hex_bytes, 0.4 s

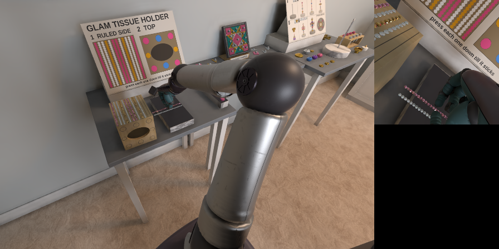R -91 516 629, -2 100 3, -55 -4 83, 0, tips 17 36 107, 18 58 108, 7 43 74, -10 40 66, -21 39 60. Base. Camera 579, 0 71 71, 100 0 0

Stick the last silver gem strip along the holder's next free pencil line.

7AF8108BE7E07F8916FFF800800800800800800800800800800800800800800800800800800
